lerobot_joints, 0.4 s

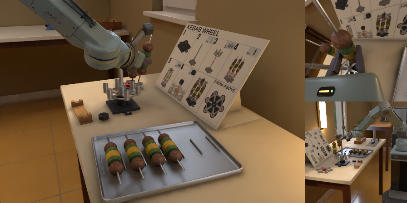R joints 18 48 -54 118 -3 -54 -104, 396 -528 189, 46 -82 -34, -89 -40 -24, 32. Torso joints 479. Base. Camera -280 -243 390, 83 -37 -42, -41 -91 1
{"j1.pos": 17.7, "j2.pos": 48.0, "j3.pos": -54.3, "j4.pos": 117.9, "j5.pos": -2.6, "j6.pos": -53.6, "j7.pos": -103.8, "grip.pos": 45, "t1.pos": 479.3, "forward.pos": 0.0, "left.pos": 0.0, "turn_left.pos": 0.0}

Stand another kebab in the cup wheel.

{"j1.pos": 18.0, "j2.pos": 52.3, "j3.pos": -55.8, "j4.pos": 115.6, "j5.pos": -0.4, "j6.pos": -70.0, "j7.pos": -110.7, "grip.pos": 1, "t1.pos": 479.3, "forward.pos": -0.1, "left.pos": 0.0, "turn_left.pos": 0.0}
